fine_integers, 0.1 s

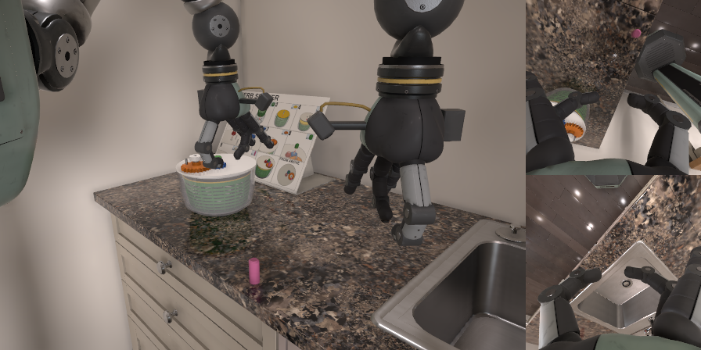R 564 40 200, -2 1 -100, -4 100 1, 30, tips 0 -25 129, 23 103 129, 0 22 131, -23 102 130. L 350 319 200, 3 5 -100, -55 -83 -6, 37, tips 0 28 129, 23 -103 129, 0 -27 130, -23 -103 129. Base. Camera 436 -333 386, -3 95 -31, 100 3 -2
56362,4027,20033,615,-31246,-118,2994,0,-2520,12942,2303,10254,12902,0,2244,13082,-2303,10155,13019,35046,31850,19975,-29528,8859,-255,3714,0,2830,12874,2303,-10268,12916,0,-2654,13043,-2303,-10253,12930,0,0,0

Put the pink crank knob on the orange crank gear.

56409,4071,19958,616,-31234,-118,3057,0,-2509,12947,2303,10283,12916,0,2264,13094,-2303,10299,12881,37800,26501,17893,-28908,10758,-460,3712,0,2819,12881,2303,-10275,12934,0,-2684,12987,-2303,-10197,12955,3,7,2
